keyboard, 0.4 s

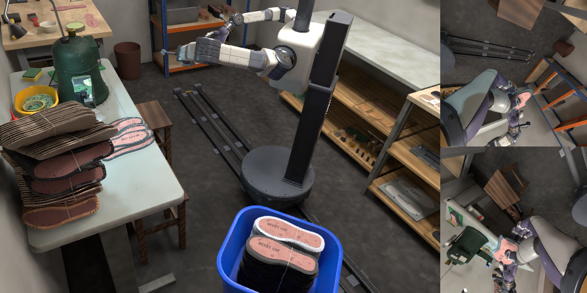R -32 798 1850, -77 -7 -64, -10 99 2, 30, tips 15 23 124, 21 68 125, 4 67 126, -12 69 122, -28 71 109. L -128 786 1672, 7 -11 99, 2 -99 -11, 0, tips 16 -36 124, 22 -50 125, 5 -50 123, -12 -50 121, -28 -49 109. Base. Camera 1706, 4 65 76, 100 -6 0

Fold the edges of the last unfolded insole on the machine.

R> a5 r1 s3 x14 thumb 0 5 0 index 0 -7 0 middle 0 -8 0 ring 0 -6 0 little 0 -7 0 L> a1
